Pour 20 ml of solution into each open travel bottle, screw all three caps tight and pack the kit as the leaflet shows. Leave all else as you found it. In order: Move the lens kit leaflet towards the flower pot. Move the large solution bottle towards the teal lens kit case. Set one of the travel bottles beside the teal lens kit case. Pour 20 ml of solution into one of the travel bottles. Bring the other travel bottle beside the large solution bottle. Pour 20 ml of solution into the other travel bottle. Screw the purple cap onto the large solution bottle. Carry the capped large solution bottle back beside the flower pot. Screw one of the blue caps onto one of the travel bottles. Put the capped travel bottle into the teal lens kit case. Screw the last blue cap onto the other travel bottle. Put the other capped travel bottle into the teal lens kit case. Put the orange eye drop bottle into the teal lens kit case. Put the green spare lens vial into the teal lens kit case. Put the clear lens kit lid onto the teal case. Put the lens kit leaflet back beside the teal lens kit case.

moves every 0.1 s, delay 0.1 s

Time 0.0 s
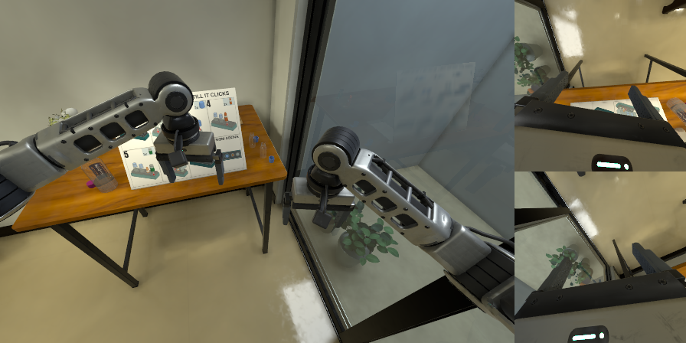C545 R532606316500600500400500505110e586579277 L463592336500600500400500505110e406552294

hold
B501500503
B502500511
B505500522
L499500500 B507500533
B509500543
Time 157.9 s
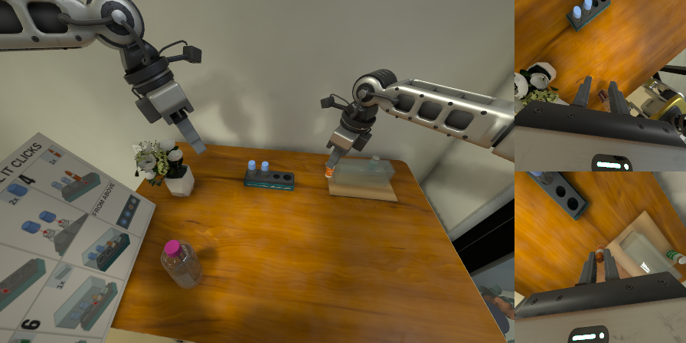C545 R545594356488599508555500583014e592536295 L465562329535594497558476422032e390507280

R446507514501482502500 L453487469496485497500e463514450
R451516515501488501500 L453487469496486497500e467519448
R457521514501493501500 L453487469496486497500
R469518511501496500500 L452487470496485497500
R481512507501498500500 L452487470496485497500
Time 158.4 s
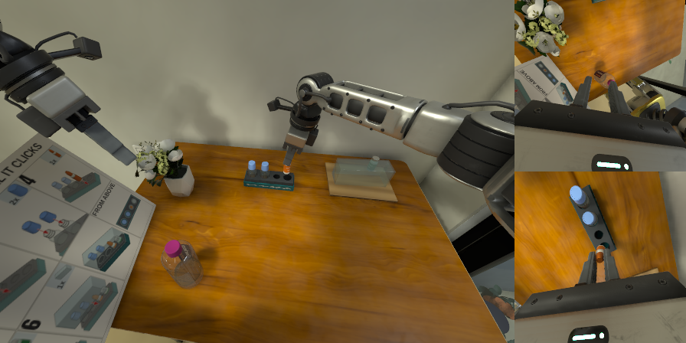C545 R518601363484599505532501595014e568541302 L440555312542591502575467443032e373520252

R492505504 L453487469496486497500
R498502502 L453487469496486497500
L453487469496485497500
L452487469496485497500e504533473
L452488470496485497500e505524475
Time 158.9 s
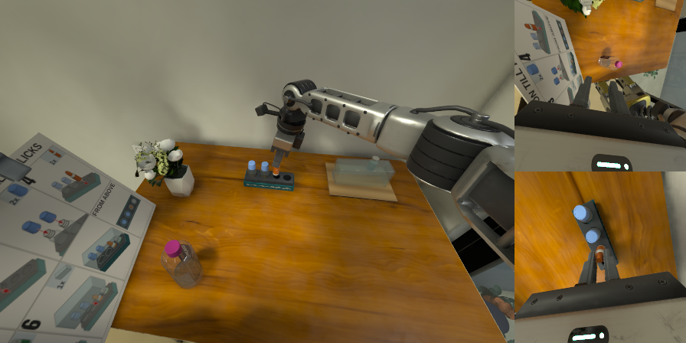C545 R514603365484598506531500595014e565541303 L415547295546588510586459469032e372540231

L453491472496485496520e505511471
L454503477495484496500e505505468
L457515484495484497522e506500468
L466519492497486498500e506497474
R500499500 L477517497498490498500e505496480
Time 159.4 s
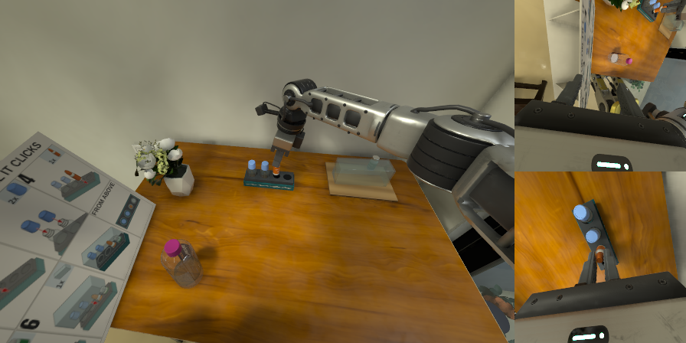C545 R514603365484598506531500595014e565541303 L391548283549586518587451498064e375543215

L488511499499495499500
hold
hold
hold
hold
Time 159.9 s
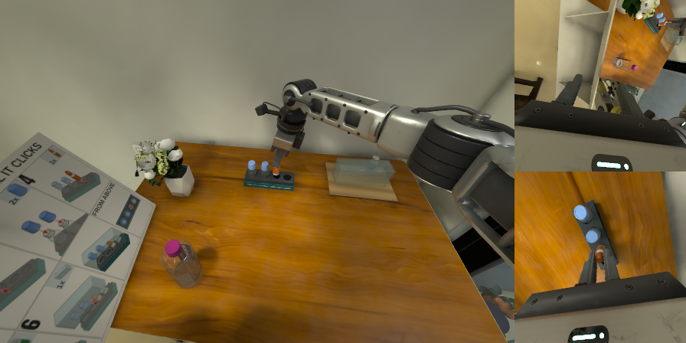C545 R514603365484598506531500595014e565541303 L387552283549585520586450504064e376543212

R501501500
R501503500
R502505499
R502505499
R501505500
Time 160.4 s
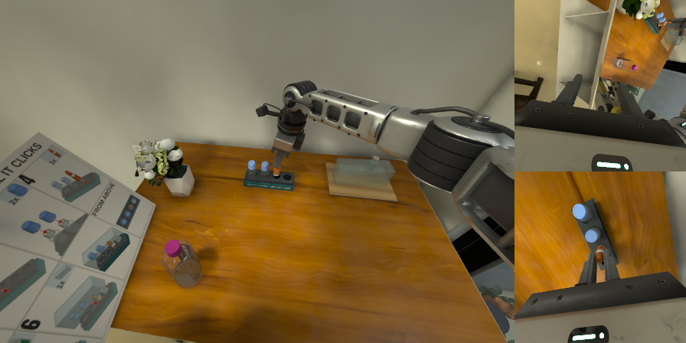C545 R515604364484598506531500595014e565542302 L387552283548585520586450504064e376543213

R500506500
R500506500
R500505500
R500505500
R500506500
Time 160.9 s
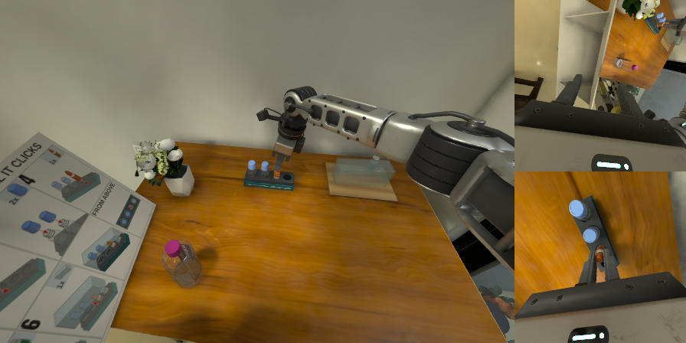C545 R515607364484598506531500595014e565543302 L387552283548585520586450504064e376543213

R500506500
R500505500
R500505500
R500505500
R500506500
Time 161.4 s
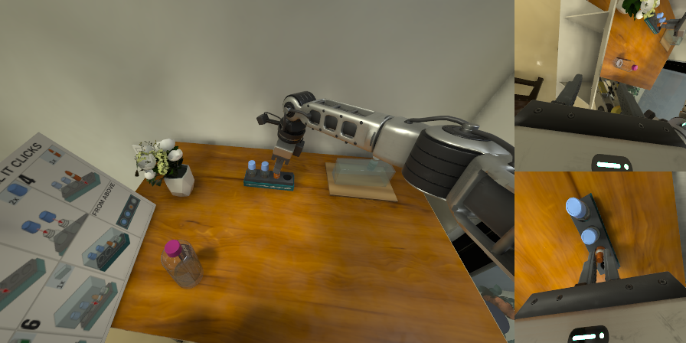C545 R515610364484598506531500595014e564545302 L387552283548585520586450504064e376543213

R500506500
R500505500
R500504500
hold
R500501500
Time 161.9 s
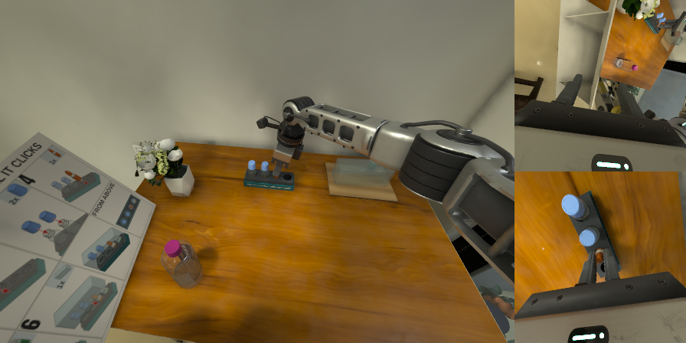C545 R515613364484598506531500595014e563546302 L387552283548585520586450504064e376543213

hold
hold
R500501500500500500510
hold
hold
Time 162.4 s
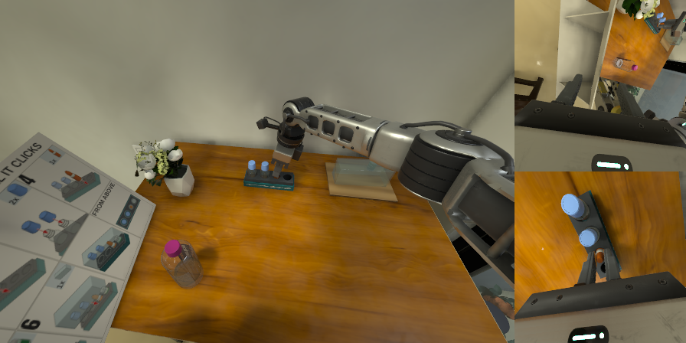C545 R515613364484598506531500595024e563546302 L387552283548585520586450504064e376543213

hold
hold
hold
R502491499
R503481499
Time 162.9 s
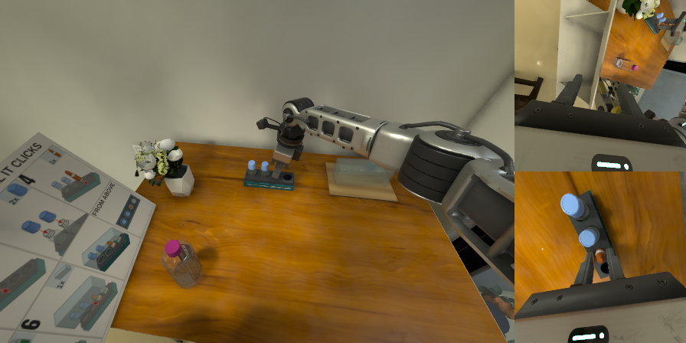C545 R515613364484598506531500595024e564546302 L387552283548585520586450504064e376543213

R505470499
R509466498500502500503
R525473502501510501500
R541486505502518502503
R553496508502524502500
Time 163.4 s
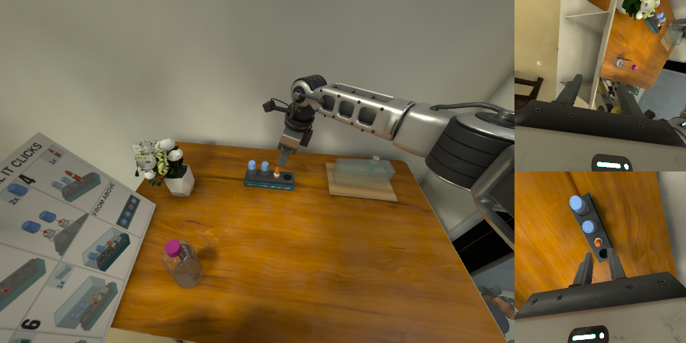C545 R524599365484598509541499591029e577539301 L387552283549585520586450504064e376543213

R557500509502527502504
R559502509502529502500
R560502509502529502503
R560502509502528502500
R560502510503528501504
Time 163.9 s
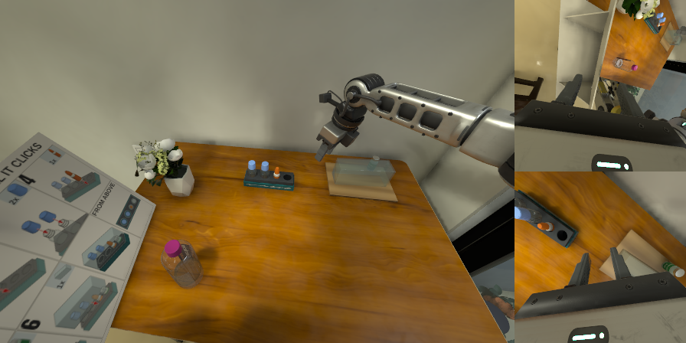C545 R555599370487597521581498558036e595539293 L387552283548585520586450504064e376543213

R560501510503528501500
R560501509503528502500
R558501508503527502500
R553501507502525501504
R539501505501518501500
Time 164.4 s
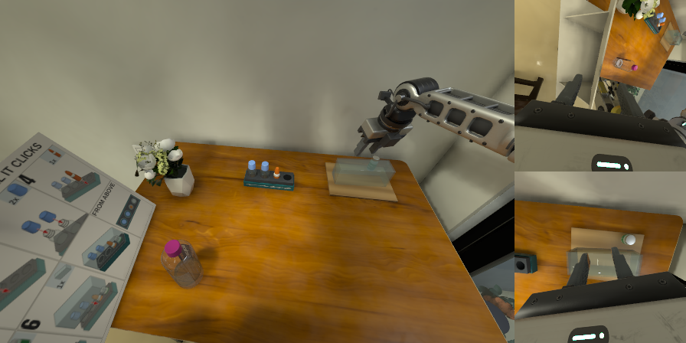C545 R587599375498595530600499510045e602539288 L387552283548585520586450504064e376543213

R525501504501511500500
R512500502501506500500
hold
hold
hold
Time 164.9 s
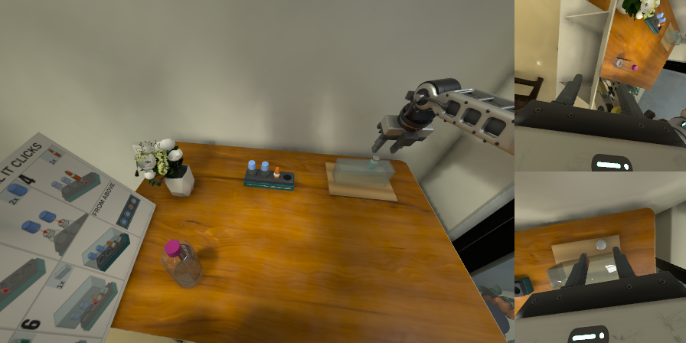C545 R597600376502595531600500494044e602539287 L387552283548585520586450504064e376543213

R501506502
R501513503
R501521505
R501524507
R500523507
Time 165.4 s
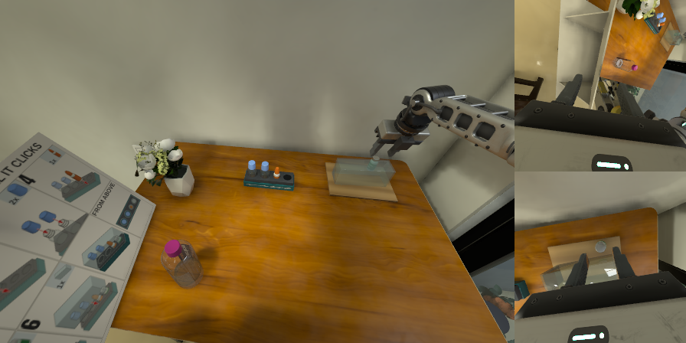C545 R598606378502595531600500494044e598543290 L387552283548585520586450504064e376543213

R500519506
R500514505
R500509503
hold
R501501500
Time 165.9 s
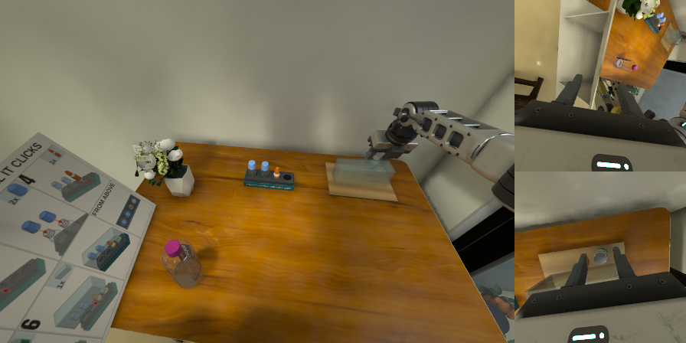C545 R597614380502595531600500494044e592546293 L387552283548585520586450504064e376543212

R501500500500500500460
R500500500500500500460
R499500500500500500473
R500500500
hold
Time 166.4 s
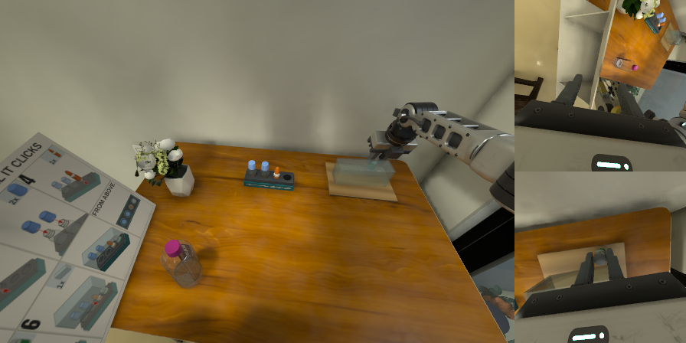C545 R597614380502595531600500494022e592546293 L387552283548585520586450504064e376543213

hold
hold
hold
R500491501
R500480501
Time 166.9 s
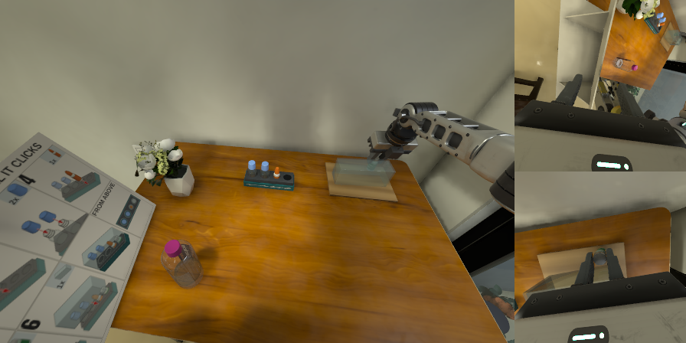C545 R597614380502595531600500494022e592546293 L387552283548585520586450504064e376543213

R500465499
R500454496
R498447495
R495447495500498500500
R490456494499494500500
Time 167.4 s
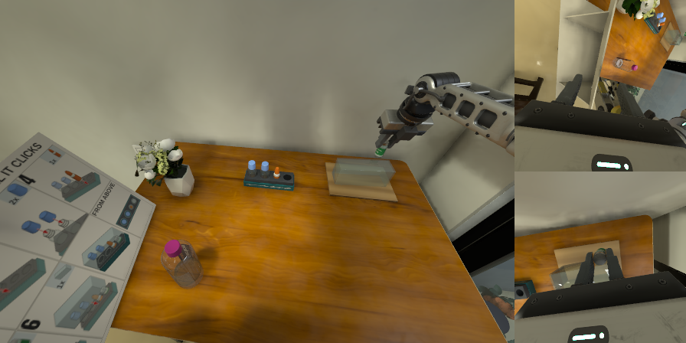C545 R597591379502595531600500495022e601535289 L387552283548585520586450504064e376543213

R483467493499490500500
R472482493500484500500
R463495493500479500500e502496499
R455509492500474501500
R449517492500469501500
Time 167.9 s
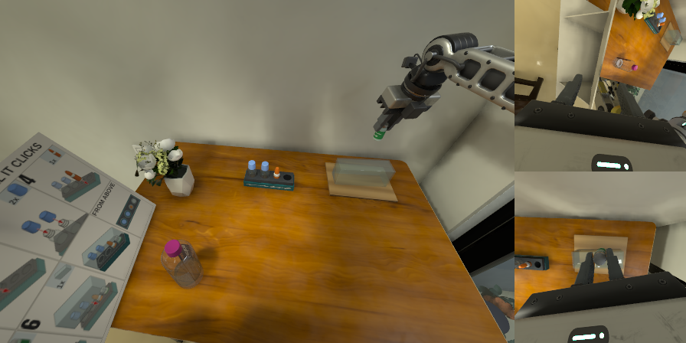C545 R583580375493595530597499523022e602531288 L387552283548585520586450504064e376543213

R446522491500467500500
R445523490500467500500
R445523490500468500500
R446523490499468500500
R446523490499467500500
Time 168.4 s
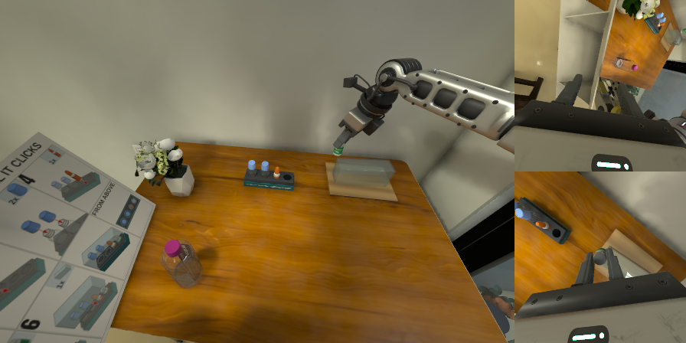C545 R553592370477595520566500575022e594538293 L387552283548585520586450504064e376543213

R447523490500467501500
R450522490500469501500
R455520491500472500500
R466514493501479500500
R479509495501487500500
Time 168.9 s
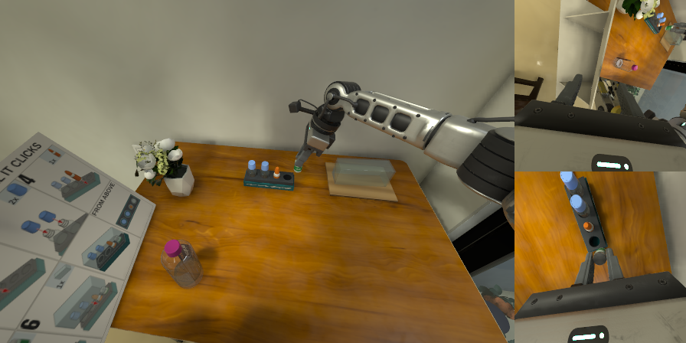C545 R526603364469595504514501599022e577544300 L387552283548585520586450504064e376543213

R491504498500493500500
hold
hold
hold
hold
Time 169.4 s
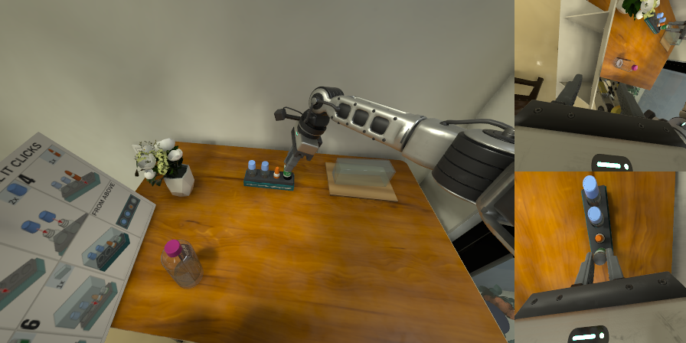C545 R522605363469595501505500600022e575545300 L387552283548585520586450504064e376543213

R500500500
R500501500
R501502500
R501504500
R501505500
